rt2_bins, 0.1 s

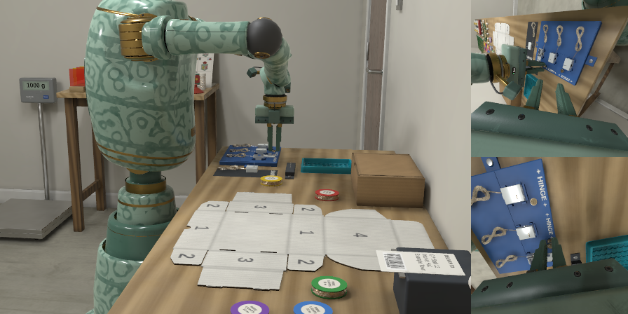R 397 -11 861, 0 0 -100, 100 4 0, 11. L 388 123 949, 0 -71 -70, -1 70 -71, 27. Base. Camera 517 -1730 1252, -13 96 -24, 99 13 0

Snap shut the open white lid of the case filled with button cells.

0 129 128 126 128 128 128 236 128 128 128 128 128 128 192 128 128 128
